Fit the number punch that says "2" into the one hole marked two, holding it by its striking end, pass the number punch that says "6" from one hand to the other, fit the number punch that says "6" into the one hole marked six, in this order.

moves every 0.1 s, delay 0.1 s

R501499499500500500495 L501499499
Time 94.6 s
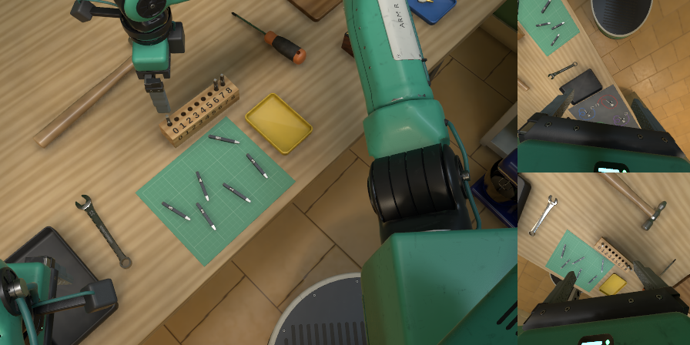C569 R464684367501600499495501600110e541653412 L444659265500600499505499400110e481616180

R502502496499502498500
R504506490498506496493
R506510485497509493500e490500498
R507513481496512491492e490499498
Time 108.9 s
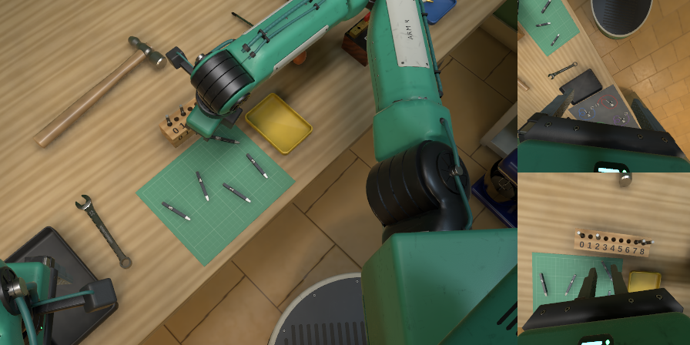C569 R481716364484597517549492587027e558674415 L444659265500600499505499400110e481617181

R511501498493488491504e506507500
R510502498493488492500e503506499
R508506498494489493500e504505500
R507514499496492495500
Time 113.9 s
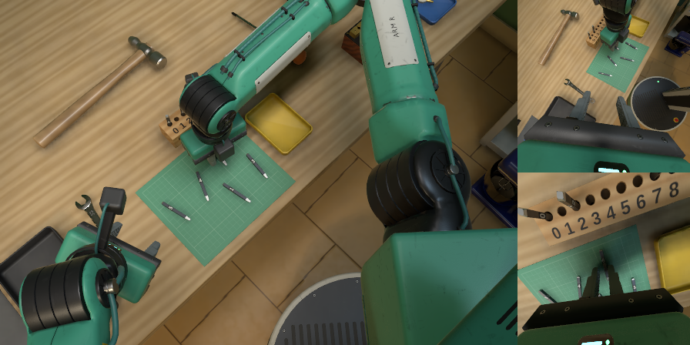C569 R483733352500600501584500554016e552671415 L459681300507586551591516461050e476625181

R497499496499517500500 L508509517507484494500
R496499496499517500500 L507509516507485495496
R496499497500516500500 L506508513506487496500
R497498497501515501500 L506506509504490497500
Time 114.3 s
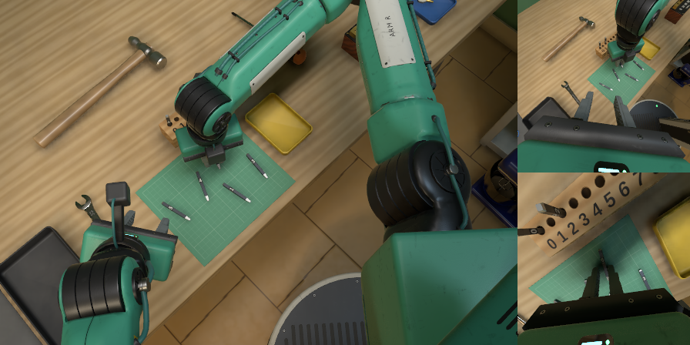C569 R481733351500600500596500528016e548669415 L462686308500579561599511486040e477621185

R498498498500509501500 L504502505503495498500
R500499499500503500500
hold
hold
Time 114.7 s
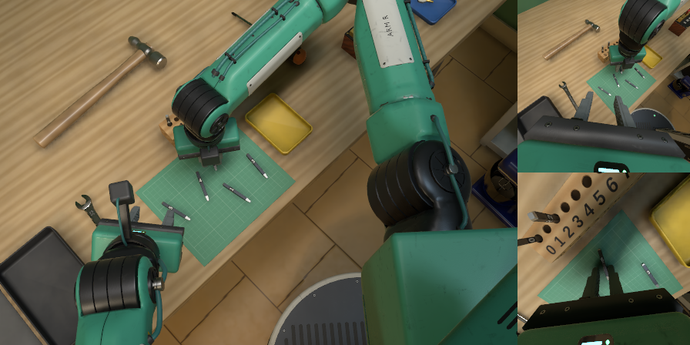C569 R480733351500600500598500519016e547669415 L463686310499577563599509491040e478620186

L501499499
hold
L502499499
hold
L502498498
hold
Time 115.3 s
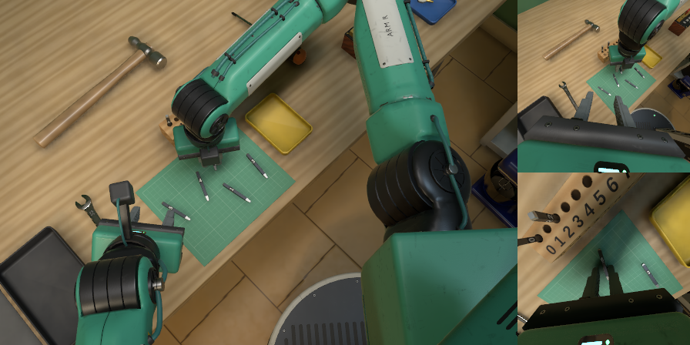C569 R480733351500600500598500519016e547669415 L463686310499577563599509491040e478620186

hold
hold
R502494499
R502488499
R502480500499500500500
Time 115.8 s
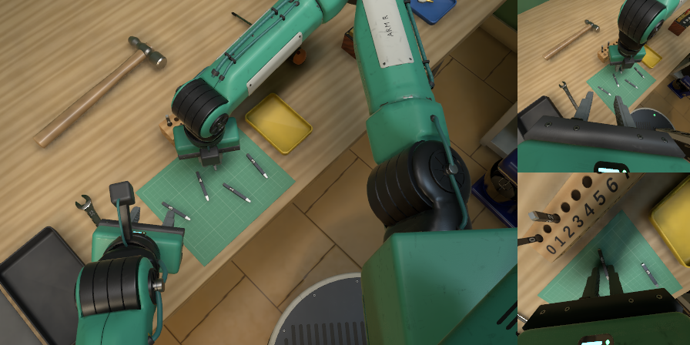C569 R481732351500600500598500519016e547669415 L463686309499577563599509491040e478620186

R502473501498500500500 L502500501500499500500
R500471503494500499500 L505506510500497500500
R498472506491499498500 L510513520501495500500
R496475509487499496500 L514520530503493499500
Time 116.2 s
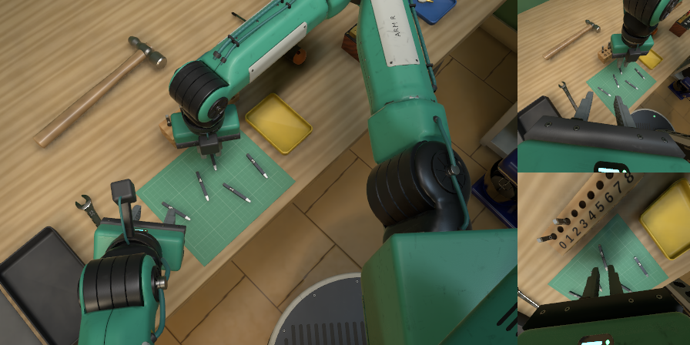C569 R480721352501600494598500520016e552670415 L464688313497577563599509494040e479618192

R495477510485499496503 L516523535503491498500
R495477510484498496500 L517525538503490498500
R496478509484498496500 L516523535503491498500
R498486505490499498500 L510514521502495499500e513496534
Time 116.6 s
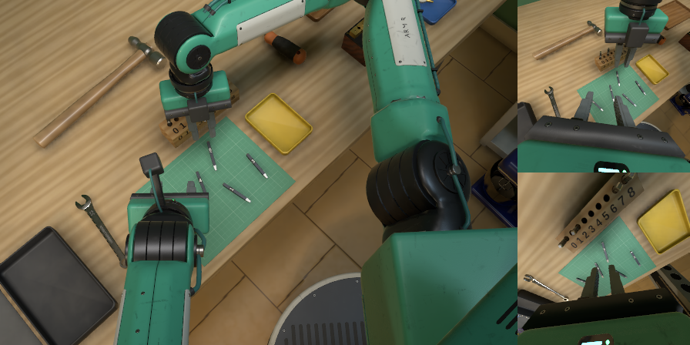C569 R478712356506596475598499522019e555672415 L470698327491575565600506506040e485613209

R499495500 L504504505e496509506
Le484518491
Le480524488
Le479528488
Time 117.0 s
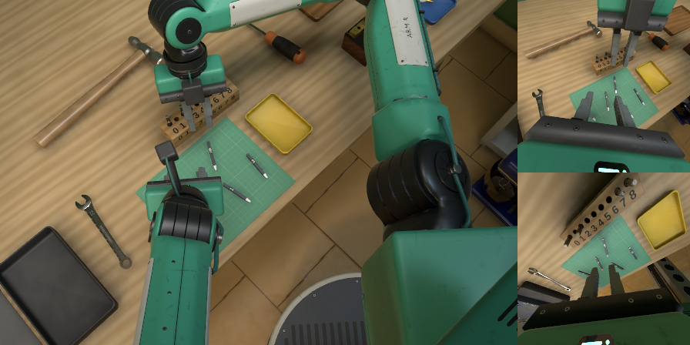C569 R477708357509594466597499523019e555672415 L472701332489574566599505511040e483617214

Le478532487
Le479535488
Le480537488
Le481540490
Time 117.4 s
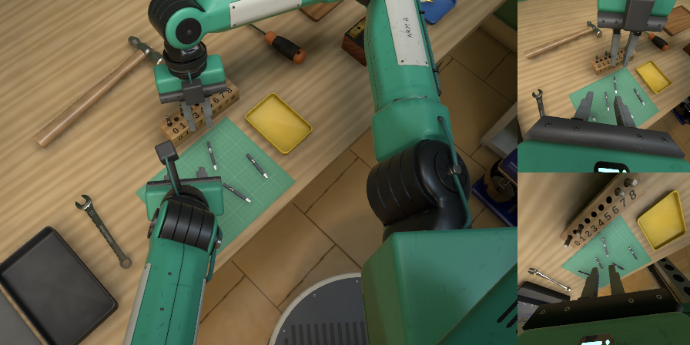C569 R477709358508594466597499523019e555672415 L472701332489574566599505511040e477627209

L502499499e483542492
Le485546493
Le488546496
R501495501498500499500 L503503504501498500500e492541502
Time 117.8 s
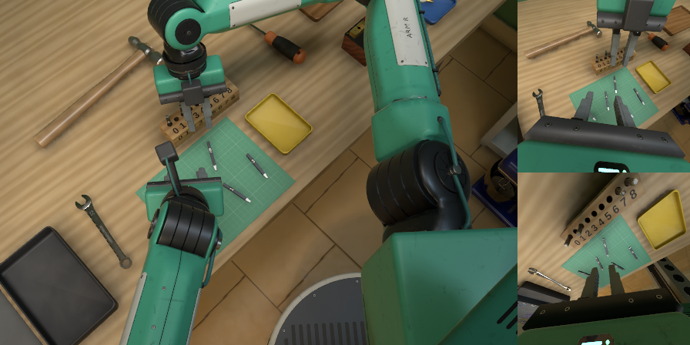C569 R477709358509594466597499523019e555672415 L472701332489574566599505511040e468650204

R498486505491500498500 L509513519502495499500e499528522
R496479509486499497503 L515522533503492498500e505519538
R495476512484498497500 L517526538503491498500e508519543
R494475511483498496500 L515528534503491498500
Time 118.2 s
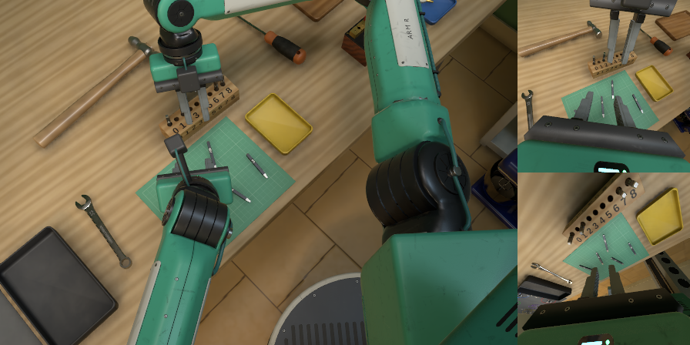C569 R476704360511589456597499523022e555672415 L475707340486573567598503518040e468658212

R494475509483499496500 L511528524502493499500
R495475509483499496500 L508529515502496500500
R495475510484498496500 L505526507501498500500
R495476510485498496503 L503520501
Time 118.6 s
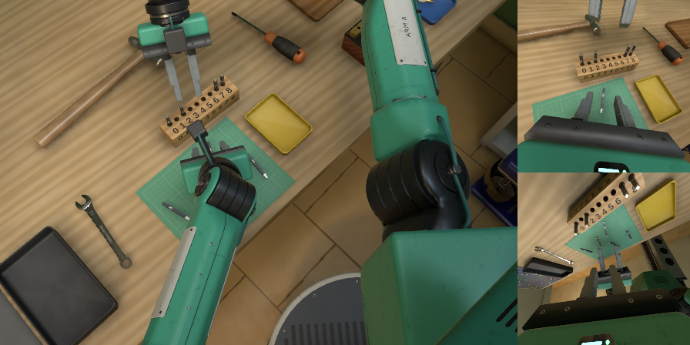C569 R473693365517574435597500526022e553671415 L480720352480571568596501528040e471667225

R496480508487499497500 L501509499
R498485506490499498500 L501502498
R500492502
hold
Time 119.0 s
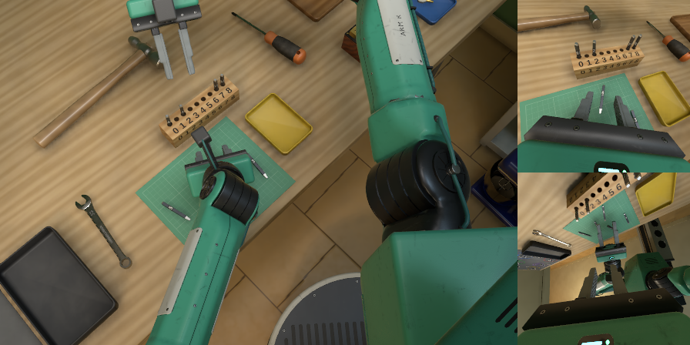C569 R470684370522558421596500528025e550669415 L480725353480571567596500528040e471671226

R501499499500500500500
R501499499
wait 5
R502499498
hold
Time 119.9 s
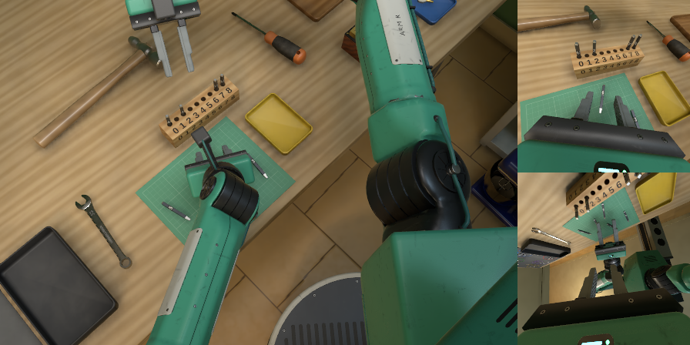C569 R470684370523557421596500528025e549669415 L480725353480571567596500528040e471671226

hold
L501499499500500500494
L501501499
L500503500501500500494
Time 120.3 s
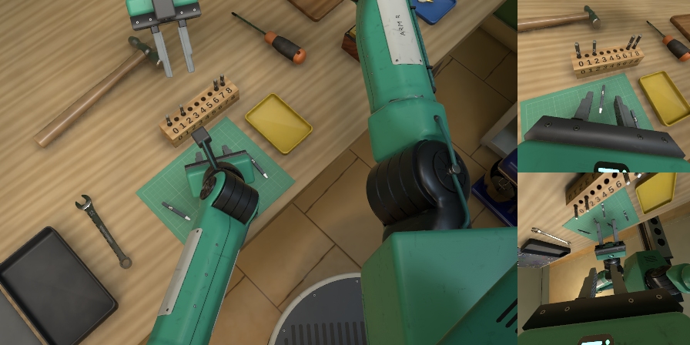C569 R470684370522557421596500528025e550669415 L480725353480571567596500528035e471671226

L500504500
L500504499500499500495
L501504499
L501504499
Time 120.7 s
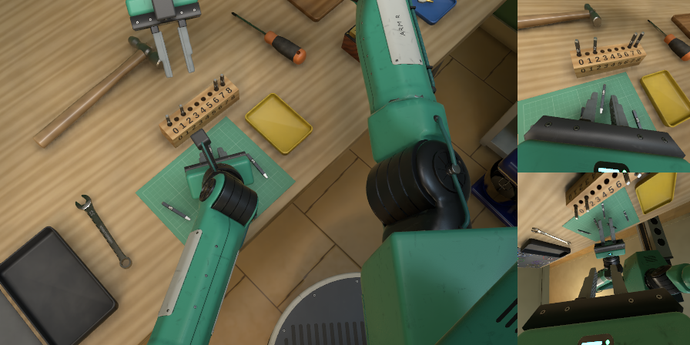C569 R470684370522557421596500528025e550669415 L480727353480571568596500529024e472672226

L501504499
L501504499
L501504499
L501504499e501502502
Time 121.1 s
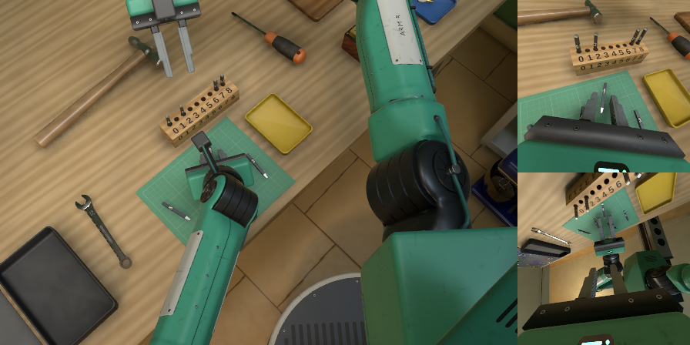C569 R470684370522557421596500528025e550669415 L480730353480571568596500529024e472674226

L501504499e501502502
L501503499e501502502
L501502499e501503502
L501499499e501501503
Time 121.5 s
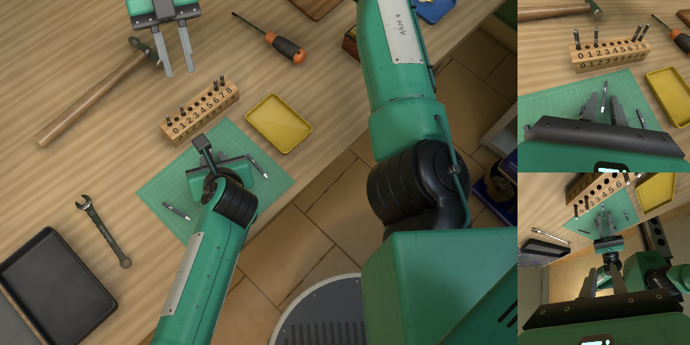C569 R470684370522557421596500528025e550668415 L480731353479571568596500529024e472675226

hold
hold
hold
hold
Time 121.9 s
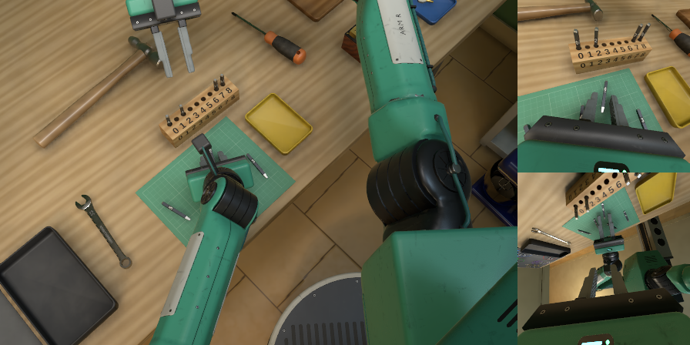C569 R470684370522557421596500528025e550668415 L480731353479571567596500529024e472674226

hold
R501499498 L501499499501500500476
R502502490
R504506482 L501497499
R505509478 L501489499501500500500
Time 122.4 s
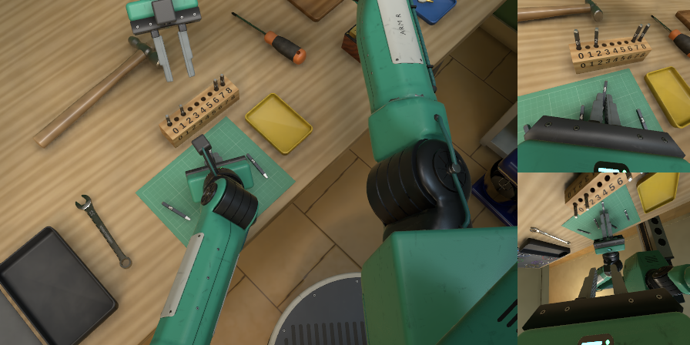C569 R471685367523557421596500528025e550668415 L480731353479570568596500529005e472675226

R505510477 L501480498503500501500
R505510480 L499474497506500502500
R504508486 L498470496510500503500
R503504492 L498469495514500504500
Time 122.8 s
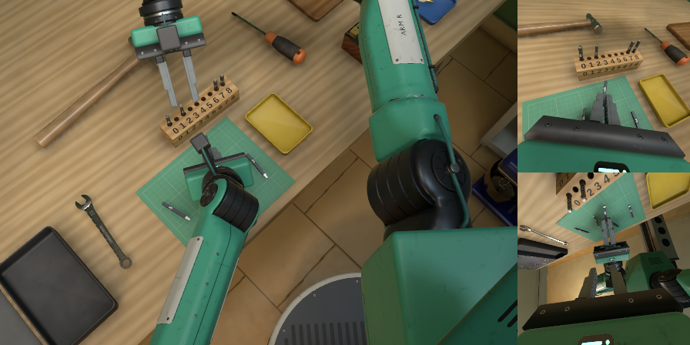C569 R473690358523557421596500528025e551669415 L479723352478565572596500529005e471673224

L497470494517500505500e495518479
L497471494518501505500e496524477
L498470494518501505500e498530478
L498471493518500505500e501534481
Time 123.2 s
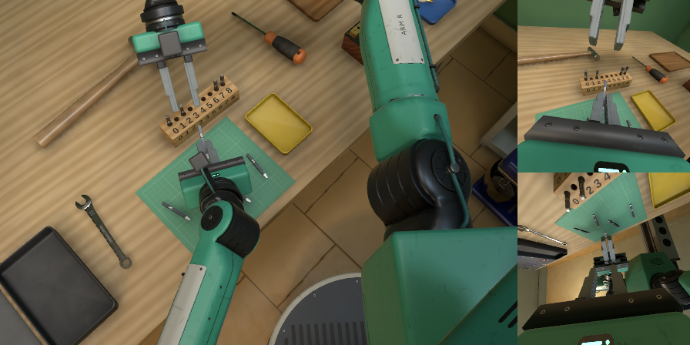C569 R473691357522557421596500528025e552669415 L478710350475544586596500528005e468680214

L498471494517500505500e504537484
L499474494515501504500e511552489
L499480495512500503500e521569495
L499489496507499502500e518550500
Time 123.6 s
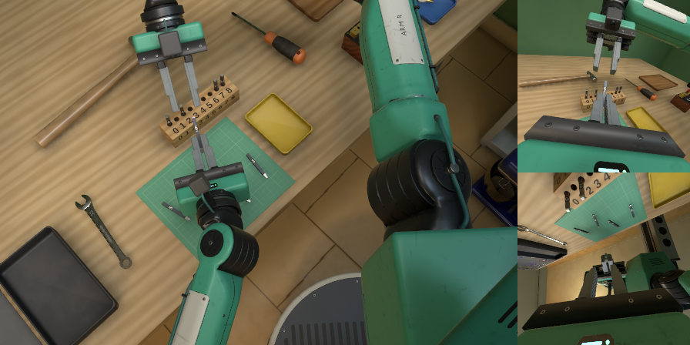C569 R473691357522557421596500528025e552670415 L477697347473519594596499528005e473705206

L500496499e508519502
L501499500e502504502
Le501501501
hold
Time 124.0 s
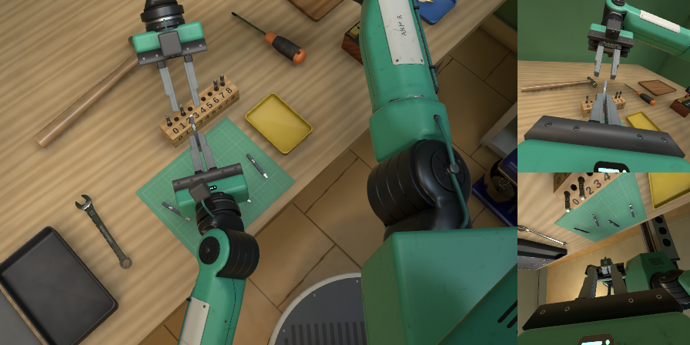C569 R473691357522557421596500528025e552670415 L476696347472517595596499528005e475710207

R502499498
R503501496501500499500
R504503493 L501499499
R505504490
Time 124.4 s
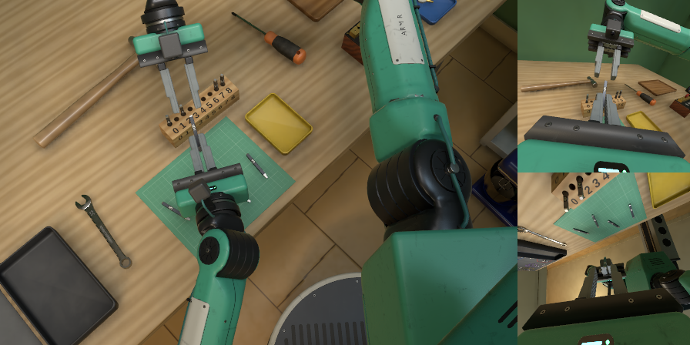C569 R474692356523558422596499528025e552670415 L476697347472517595596499528005e475710207

R506505489500500500495
R506506489
R506507489501500499500
R504506490501500499497
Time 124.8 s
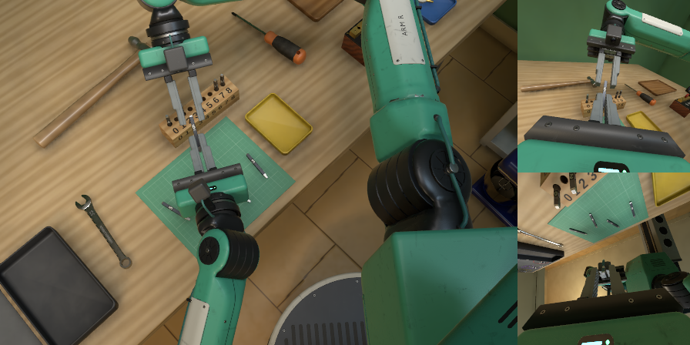C569 R476694352523558422596499528020e553670415 L476697347472517595596499528005e475710207

R503504492
R502502495
hold
hold
